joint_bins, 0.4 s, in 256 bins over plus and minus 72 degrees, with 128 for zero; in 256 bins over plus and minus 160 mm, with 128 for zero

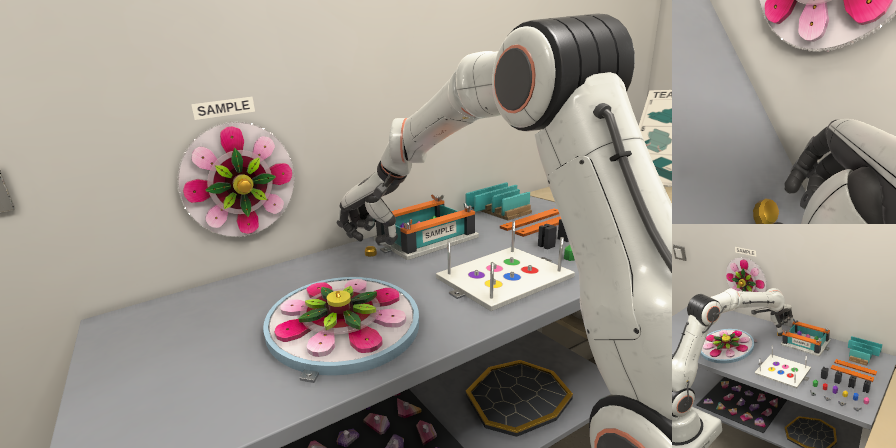R joints 11 26 86 17 41 -73, 768 -69 29, 11 -18 -98, 87 50 0, 21, tips 24 36 154, 24 97 156, 9 62 105, -14 57 93, -30 55 84. Torso joints 364. Base. Camera -64 338 426, 88 -34 -34, -39 -91 -11

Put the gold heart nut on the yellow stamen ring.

128 130 131 133 123 125 40 128 128 128 128 128 128 128 128 128 128 128 128 128 128 128 128 128 128 128
